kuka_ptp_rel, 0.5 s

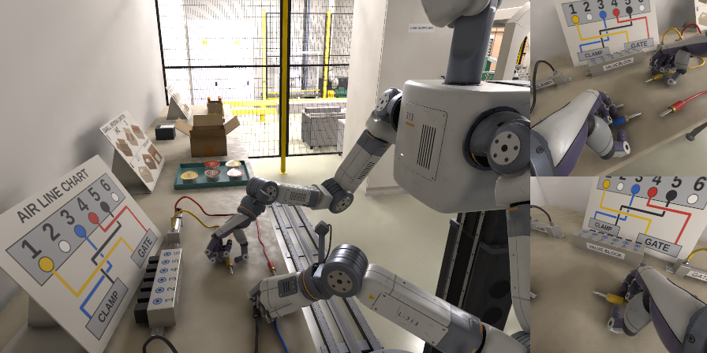R joints 23 13 -27 97 26 -63 37, 591 -36 0, 2 49 -87, 100 4 5, 18, tips 16 24 106, 17 70 107, 6 44 74, -10 40 66, -21 39 59. L joints 8 33 -23 118 35 -60 41, 497 124 5, 2 -49 -87, -100 5 -5, 19, tips 16 -23 107, 17 -71 107, 6 -44 74, -10 -40 67, -22 -39 60. Torso joints 720. Base. Camera 595 703 525, -13 -93 -35, -99 14 -1

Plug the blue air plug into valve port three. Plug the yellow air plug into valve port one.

R: PTP_REL {A1 -0.16, A2 -0.21, A3 -0.18, A4 -1.00, A5 -0.11, A6 0.93, A7 -0.30}
R: GRIP(18.8)
L: PTP_REL {A1 -1.45, A2 -0.07, A3 -0.25, A4 -0.40, A5 -0.75, A6 1.53, A7 -0.32}
L: GRIP(19.4)
